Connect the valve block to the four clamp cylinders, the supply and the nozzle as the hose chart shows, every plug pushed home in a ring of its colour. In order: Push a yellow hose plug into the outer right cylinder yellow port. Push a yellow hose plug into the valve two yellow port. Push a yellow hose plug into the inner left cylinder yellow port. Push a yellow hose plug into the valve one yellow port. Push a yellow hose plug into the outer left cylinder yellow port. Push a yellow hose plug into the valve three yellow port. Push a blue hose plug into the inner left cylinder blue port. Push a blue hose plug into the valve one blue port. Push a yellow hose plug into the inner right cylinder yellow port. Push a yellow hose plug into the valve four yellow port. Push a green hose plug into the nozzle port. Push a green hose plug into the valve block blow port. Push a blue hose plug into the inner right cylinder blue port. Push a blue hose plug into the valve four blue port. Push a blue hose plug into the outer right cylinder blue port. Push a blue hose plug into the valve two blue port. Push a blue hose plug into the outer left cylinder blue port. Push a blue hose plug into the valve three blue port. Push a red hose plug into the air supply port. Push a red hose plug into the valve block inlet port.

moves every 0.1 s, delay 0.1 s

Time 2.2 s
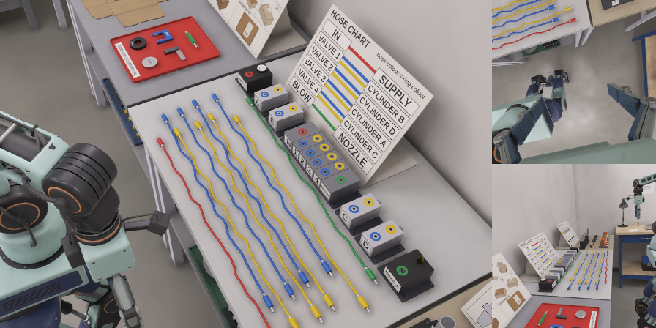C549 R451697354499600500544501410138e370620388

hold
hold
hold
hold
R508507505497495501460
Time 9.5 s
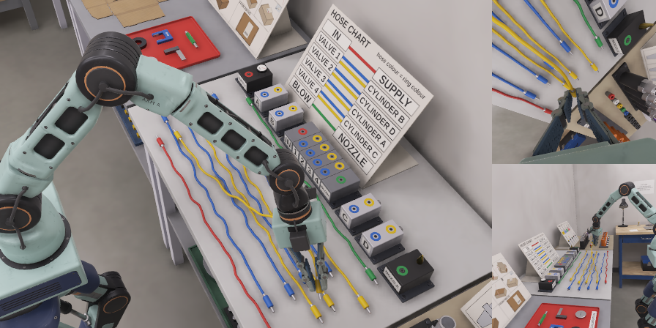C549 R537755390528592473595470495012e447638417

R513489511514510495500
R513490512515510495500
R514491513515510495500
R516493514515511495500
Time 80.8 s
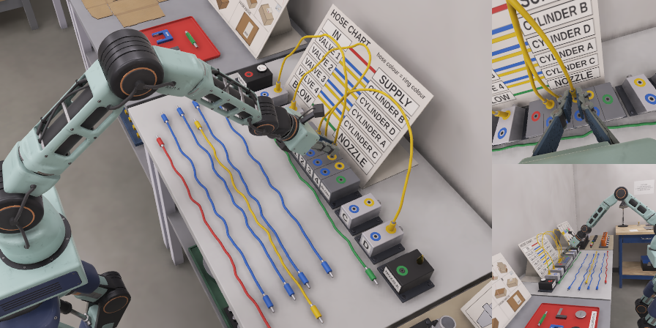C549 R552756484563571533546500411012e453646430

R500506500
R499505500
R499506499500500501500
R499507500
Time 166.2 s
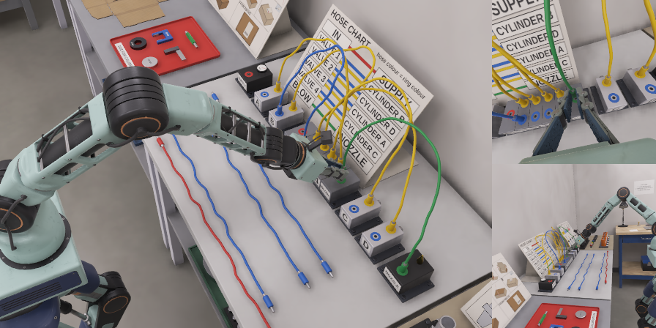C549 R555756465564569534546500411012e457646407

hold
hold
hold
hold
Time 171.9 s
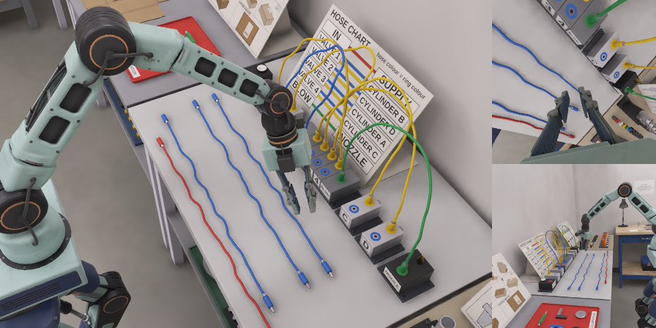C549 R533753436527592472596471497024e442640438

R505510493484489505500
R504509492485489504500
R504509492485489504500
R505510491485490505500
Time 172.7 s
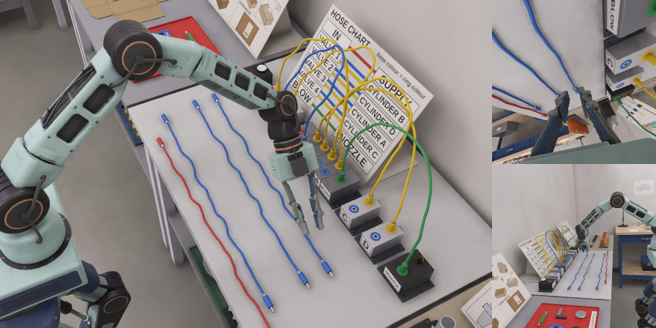C549 R537762428529576442593493536024e449655452

R505513489493495502500
R503508492496497501500
R501503496
hold
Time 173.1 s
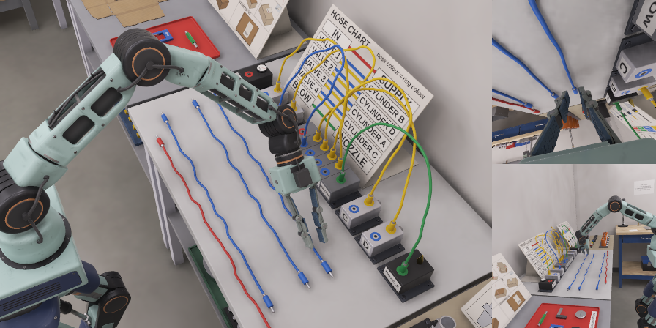C549 R539768423531571436590500544024e452661455

hold
R500500501
hold
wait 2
R505502490
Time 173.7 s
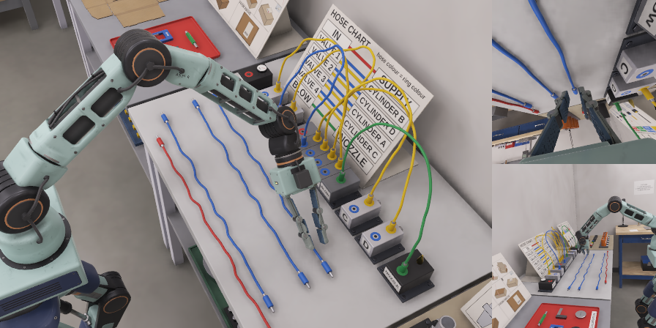C549 R539768423531571436590500544024e452662455

R510505480
R512507476500500501500
R510508479
R506511487
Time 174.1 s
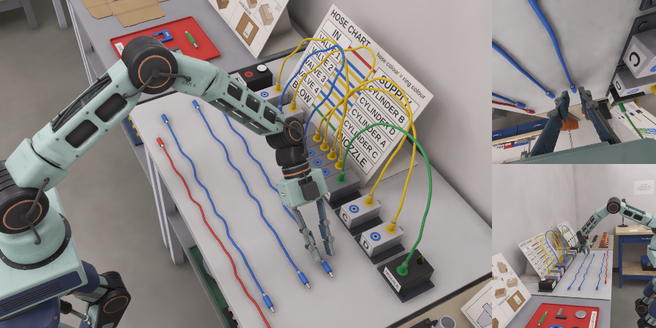C549 R544771414530571436590501544024e456664451

R502512494
R501510499
R500506500
R500504500
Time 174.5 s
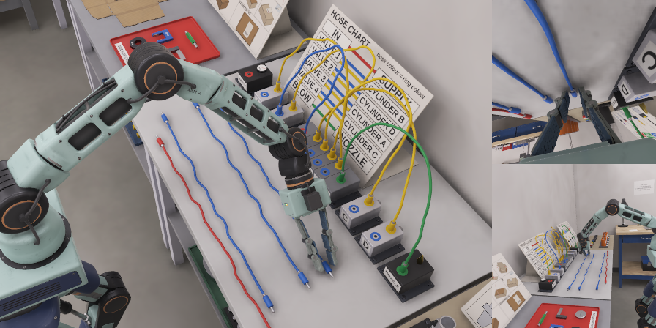C549 R545774413531571436590501544024e458666451

hold
hold
R500504500500500500490
R500504500500500500490
R500504500501500501490
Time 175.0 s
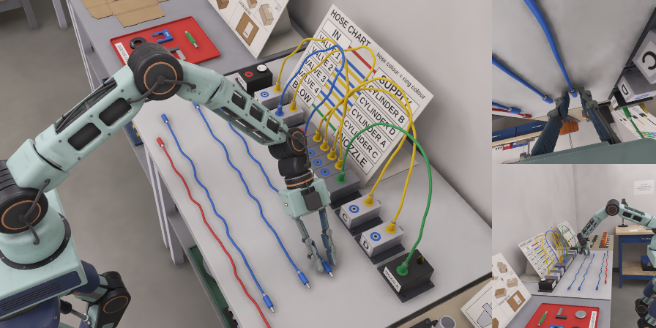C549 R545774413531570436590501544023e458667451

R500503501501500501485
R500503501
R500503501500500500500
hold
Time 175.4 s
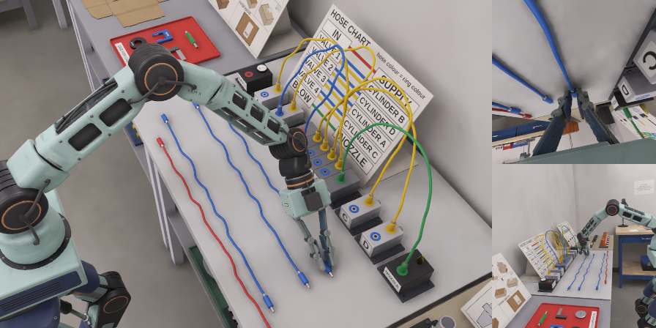C549 R545775413530571436590501544012e458667451

hold
hold
hold
R500490500505504499500
R501478501510507497500
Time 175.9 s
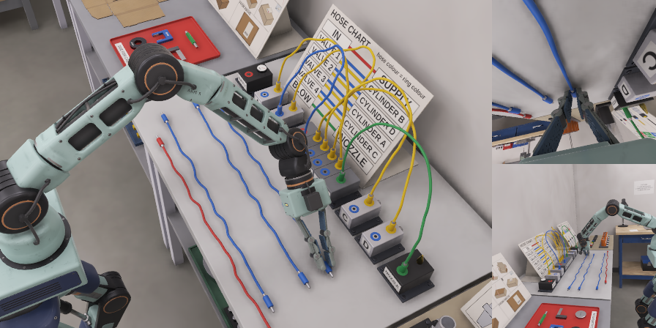C549 R545773413530572437591499542012e458665450

R502472501514509496500
R501475503515511495500
R502480505515512495500
R502484507515511495500
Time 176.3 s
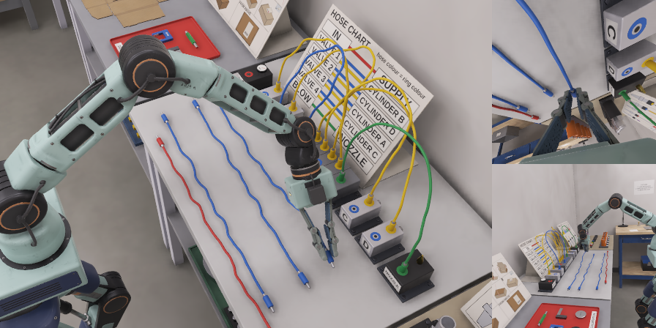C549 R545764414527581448595487528012e456657443

R503486507516511495500
R502488507516511495500
R502487507516511495500
R501487507515511495500
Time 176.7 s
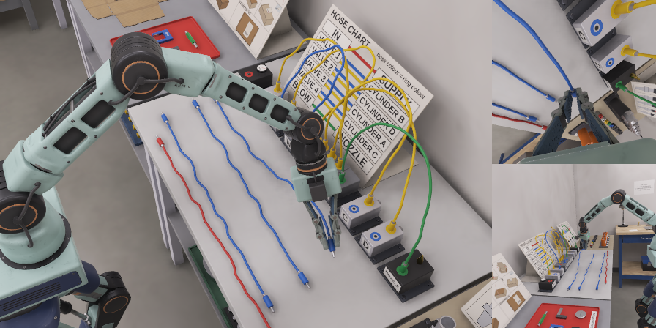C549 R546758417526589463597475507012e454650434

R501487506515511495500
R501489507515511495500
R501488506516511495500
R501488507516511495500
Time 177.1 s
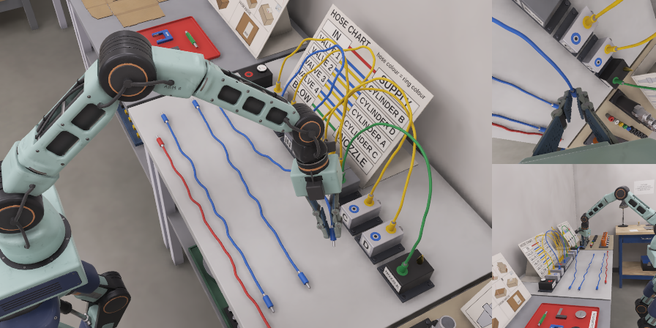C549 R547752421528594479594469485012e452644427

R501490507516511495500
R501493508515511495500
R501496509515511495500
R500499510516511495500
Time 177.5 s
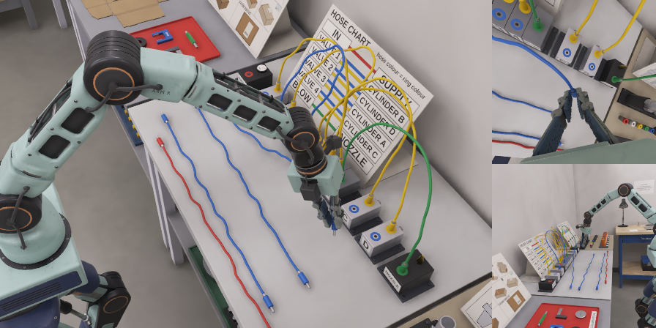C549 R547749424533594496586468461012e448639420

R501500511516511495500
R501500511515511495500
R500500511515511495500
R499500511516511495500
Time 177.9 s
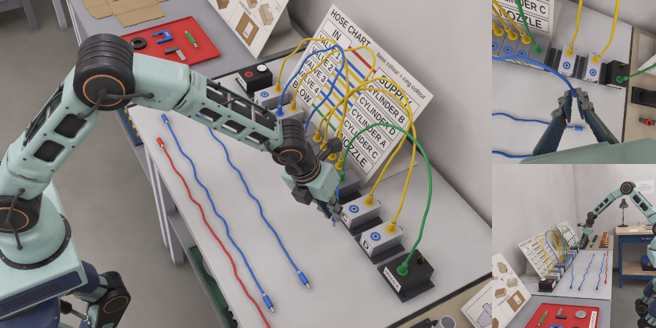C549 R548749429541591511576473440012e446636414

R500501510516510495500
R501502511515510495500
R503503512515511495500
R508505512515511495500
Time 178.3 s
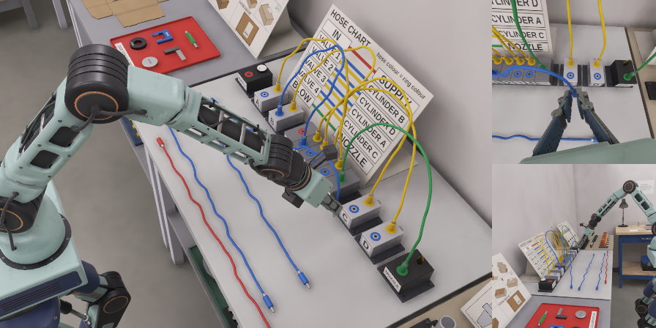C549 R548749434552582524561485422012e445635403

R517508513516510495500
R524510513514509495500
R525511511511508496500
R522511511508505497500
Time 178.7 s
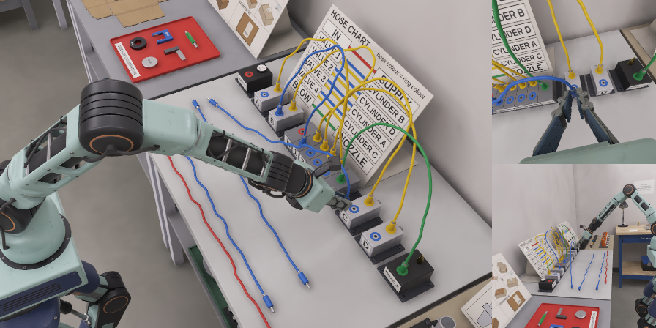C549 R555753439560574531549497413012e451641394

R515507507504502498500
R508504505
hold
R501501501
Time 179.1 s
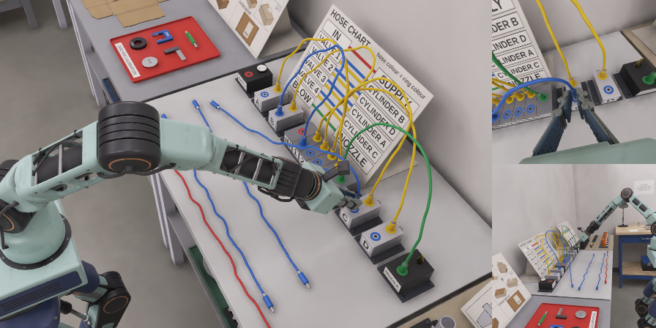C549 R561755442562571533546501411012e457648390

hold
R500500500
hold
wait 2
R500502501
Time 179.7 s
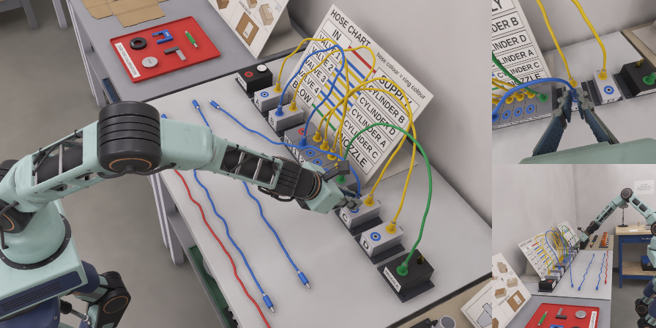C549 R561756442563571533546500411012e457648390

R499505501
R499506501
R500506500
R499505499
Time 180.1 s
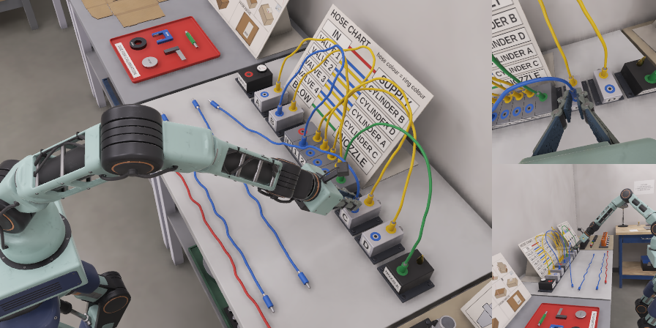C549 R561758443563571533546500411012e458649390

R499505499
R499506499
R499507499
R499507500
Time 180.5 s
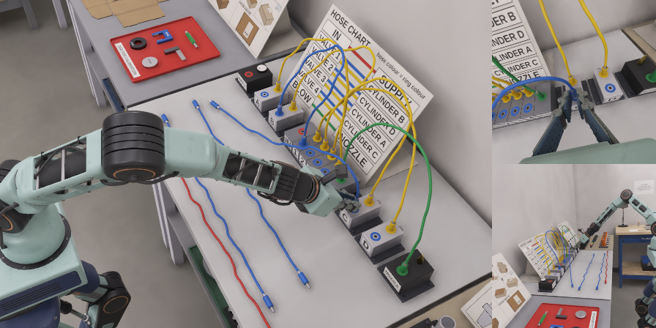C549 R561759443563570533546500411012e459651388

hold
hold
hold
R499508500499500503500
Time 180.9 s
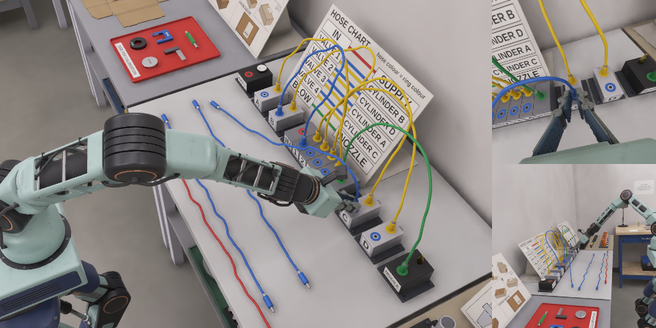C549 R561759443563570533546500411012e459652388

R499513499499500504500
R498515499499500504500
R498517499
R497518499499500502500
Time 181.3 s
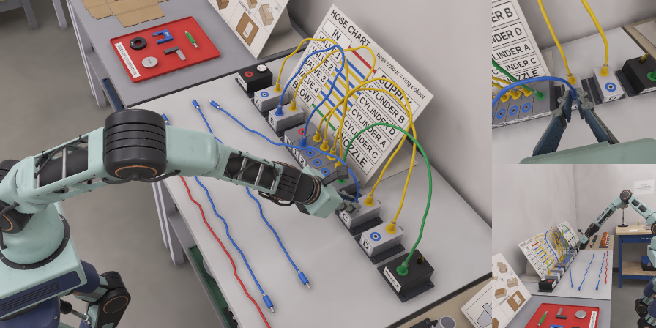C549 R561760443562571533546501411012e459652390

R497513499500500501500
R498507499500500501500
R499502500
R500499500
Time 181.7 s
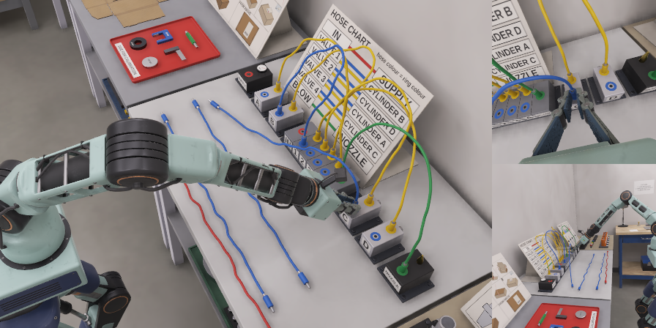C549 R561761443563570533546500411012e460653387

R500498500500500501500
hold
hold
R499498500500500499512
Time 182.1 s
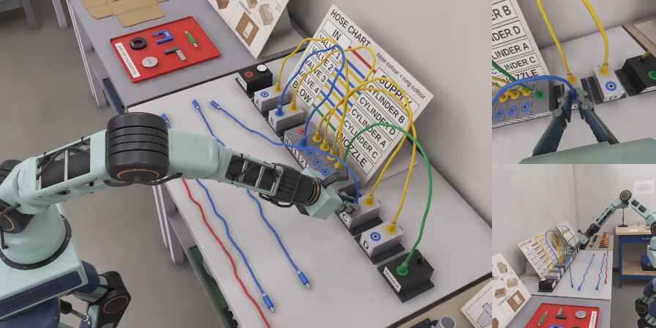C549 R561761443562571533546501411012e460652389

hold
hold
hold
R499500499
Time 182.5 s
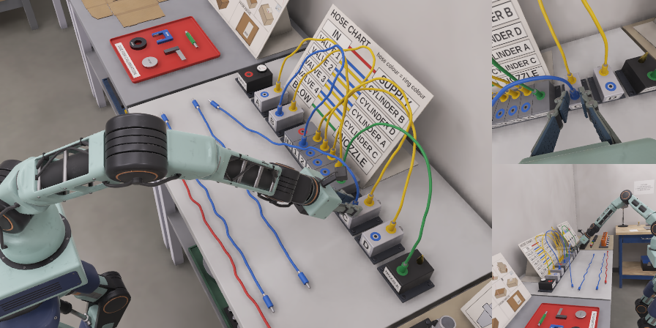C549 R561760443563570533546500411024e459652388

R491496495500501501500
R482491491501502503500
R475486488501503506500
R472485487502505510500
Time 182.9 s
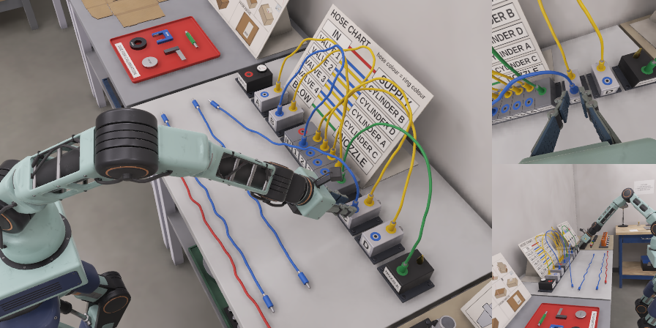C549 R554757439561573532543503410024e454645388

R470486495502507513500
R470487504503509515500
R472489518503510516500e480479562
R473494528503510517500
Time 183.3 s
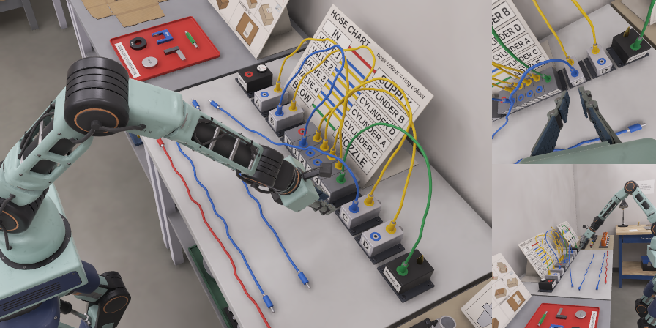C549 R541752440548583528530515406024e444634406

R474496535502510517500
R474498535502510517500
R475499535502510516500
R475500535502510516500
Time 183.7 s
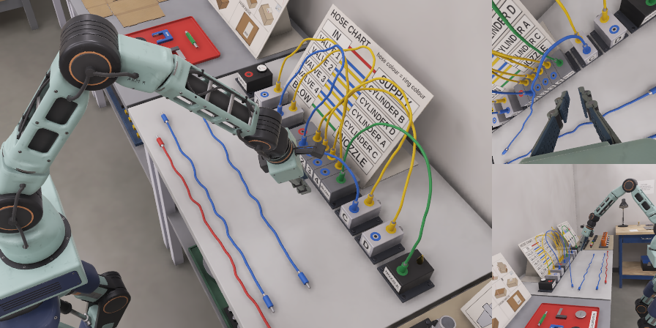C549 R531750453533591526513523404024e440633421

R474500535503509516500
R474500535503509516500
R475500534503510516500
R475501535503510516500
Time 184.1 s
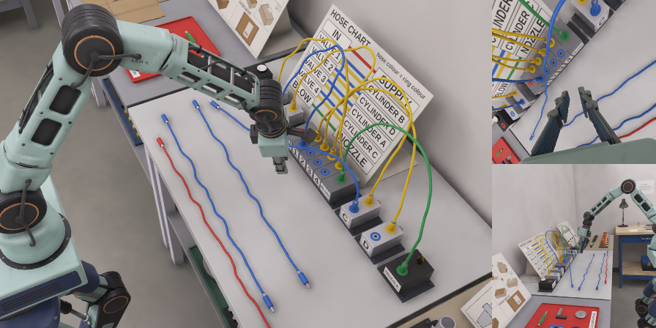C549 R520750468514596526493527404024e438634431

R476502536503509516500
R477504538504509516500
R481506540504509516500
R483508542504510516500
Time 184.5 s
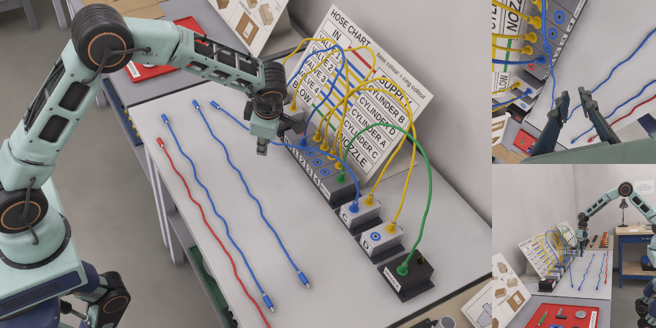C549 R509751483495596529472527408024e440638438

R484510543503510516500
R484510542503509516500
R483509543504509516500
R483510542504509516500
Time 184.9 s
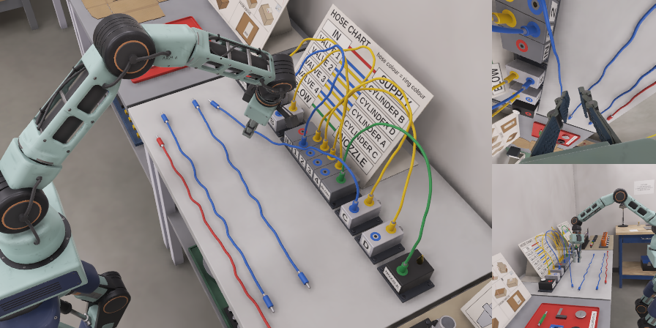C549 R501756505475590536451520415024e448651447

R483510542504510516500
R483511542504510515500
R482511541503509515500
R482512538503509514500
